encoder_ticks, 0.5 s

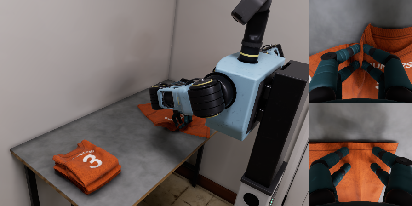R joints 79 91 -110 96 -94 59 5, 351 -516 24, 0 0 -100, -100 -1 0, 41, tips 18 -29 131, 19 29 131, -19 29 131, -19 -29 131. L joints 65 -17 -97 63 -112 81 84, 360 -165 26, 0 1 -100, 100 0 0, 0, tips 19 9 129, 19 -7 129, -19 -8 129, -19 8 129. Torso joints 729. Base. Camera -219 893 747, 52 -72 -45, -79 -61 8
2942,3088,799,3142,981,2718,2110,41,18,-29,131,19,29,131,-19,29,131,-19,-29,131,2789,1854,949,2768,775,2966,3001,0,19,9,129,19,-7,129,-19,-8,129,-19,8,129,729,0,0,2048

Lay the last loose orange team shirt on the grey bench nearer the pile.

2936,3081,795,3137,981,2709,2112,41,19,-28,131,19,28,131,-19,28,131,-19,-28,131,2789,1854,949,2768,775,2966,3001,0,19,-15,114,19,28,102,-19,27,102,-19,-27,102,729,0,0,2048
